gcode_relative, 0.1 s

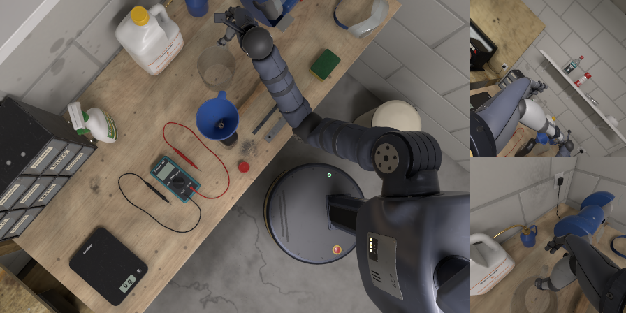R 421 -638 220, 51 -7 -86, -36 -92 -14, 66, tips 15 6 124, 24 87 126, 7 88 125, -10 40 66, -22 39 59. L 359 53 690, 6 -99 -8, -100 -6 -7, 96, tips 15 12 123, 21 -106 124, 4 -106 125, -13 -107 122, -28 -104 102. Camera 436 -205 1198, -2 -7 -100, -100 8 1

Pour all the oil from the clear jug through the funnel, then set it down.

T1 G91 G1 X-0.5 Y0.0 Z6.4 A0.0 B0.0 C0.0 S66.1
